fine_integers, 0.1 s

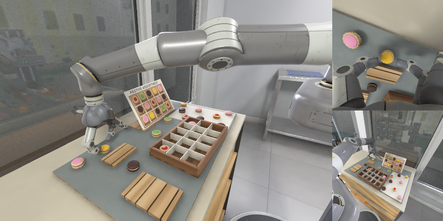R 664 474 40, 0 0 -100, 49 -87 0, 42, tips 0 -34 158, 30 125 157, 0 31 160, -30 125 157. Base. Camera 123 677 414, 64 -65 -41, -72 -69 -1
66431,47421,3980,-30386,-7959,13,4220,0,-3412,15810,3034,12487,15677,0,3137,16049,-3034,12471,15702,0,0,0

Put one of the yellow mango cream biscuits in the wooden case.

66539,47445,3155,-30385,-7909,-16,4275,0,-3400,15816,3034,12506,15715,0,3148,16040,-3034,12462,15711,15,1,-4
